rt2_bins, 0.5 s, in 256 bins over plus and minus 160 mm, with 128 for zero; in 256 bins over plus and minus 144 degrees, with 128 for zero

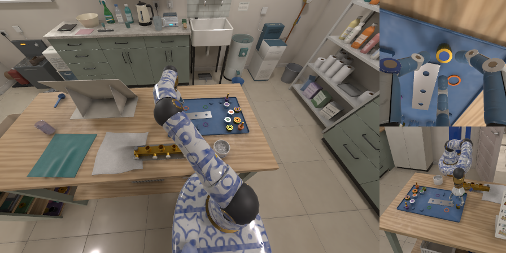R 627 201 944, -1 0 -100, 97 -25 -1, 45, tips 0 -30 147, 26 15 147, -26 15 146. Base. Head -4 54. Camera 13 146 1587, 59 -4 -81, -7 -100 0

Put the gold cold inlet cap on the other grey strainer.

0 128 128 107 128 128 128 175 128 128 128 128 128 128 128 128 128 128 128 128 128 128
